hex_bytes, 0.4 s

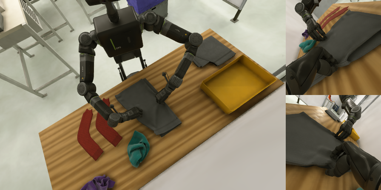R -171 961 283, 21 97 12, 84 -24 49, 42, tips 16 3 124, 21 59 125, 4 60 125, -13 52 122, -27 57 110. L 0 969 387, -5 100 -3, 86 5 51, 0, tips 14 -34 124, 24 -47 125, 4 -47 125, -13 -47 122, -28 -49 109. Base. Camera 1786, -12 91 40, 99 14 0

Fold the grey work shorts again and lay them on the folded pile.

7FD8358237D67FE7E6C518008008008007AD8028007C18018008008008067E88008057FE7FD800800800FFF800800800800800800800800800800800800800800800800800800
